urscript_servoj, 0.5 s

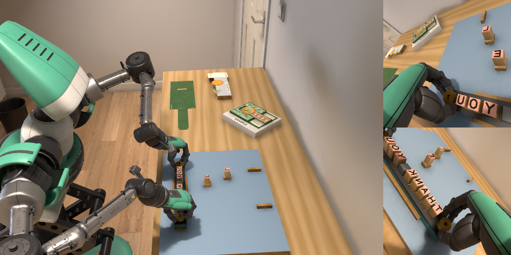R joints 135 76 -124 133 69 -49 39, 478 -188 61, 4 3 -100, 90 43 5, 20, tips 14 29 124, 24 64 125, 6 64 125, -10 40 62, -21 40 56. L joints 121 25 -107 117 69 -101 132, 479 62 60, 5 3 -100, -75 -66 -5, 19, tips 15 -29 124, 24 -63 126, 6 -63 125, -10 -40 61, -21 -40 55. Torso joints 152. Base. Camera 511 -934 899, 2 83 -56, 100 -4 -3
servoj([2.3553, 1.3348, -2.1596, 2.3192, 1.2068, -0.8484, 0.6762]) # right
rq_move(203) # right
set_thumb([0.014, 0.029, 0.124]) # right
set_index([0.024, 0.064, 0.125]) # right
set_middle([0.006, 0.064, 0.125]) # right
set_ring([-0.010, 0.040, 0.062]) # right
set_little([-0.021, 0.040, 0.056]) # right
servoj([2.1179, 0.4291, -1.8652, 2.0488, 1.2111, -1.7654, 2.2977]) # left
rq_move(203) # left
set_thumb([0.015, -0.029, 0.124]) # left
set_index([0.024, -0.063, 0.126]) # left
set_middle([0.006, -0.063, 0.125]) # left
set_ring([-0.010, -0.040, 0.061]) # left
set_little([-0.021, -0.040, 0.055]) # left
set_torso([0.152])
set_base([0.000, 0.000, 0.0000])

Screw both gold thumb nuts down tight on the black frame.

servoj([2.1950, 0.9893, -1.9769, 2.3313, 0.9987, -1.5464, 1.8781]) # right
rq_move(242) # right
set_thumb([0.017, 0.041, 0.121]) # right
set_index([0.023, 0.057, 0.123]) # right
set_middle([0.006, 0.058, 0.123]) # right
set_ring([-0.010, 0.041, 0.058]) # right
set_little([-0.021, 0.041, 0.052]) # right
servoj([2.2177, 0.7952, -1.9959, 2.2817, 0.9668, -1.1053, 1.4416]) # left
rq_move(244) # left
set_thumb([0.017, -0.041, 0.121]) # left
set_index([0.023, -0.055, 0.123]) # left
set_middle([0.006, -0.057, 0.122]) # left
set_ring([-0.010, -0.041, 0.058]) # left
set_little([-0.021, -0.041, 0.053]) # left
